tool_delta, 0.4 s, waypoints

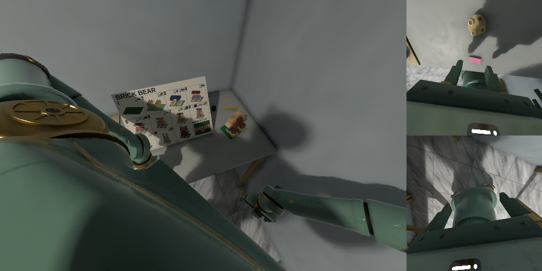R 224 679 85, 0 100 0, 77 0 -64, 110. L -212 580 188, 3 98 -17, 98 1 22, 51. Base. Head 40 54. Camera 1388, 0 81 58, 100 0 0

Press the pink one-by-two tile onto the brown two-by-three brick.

R500500500 L505501532 E500500
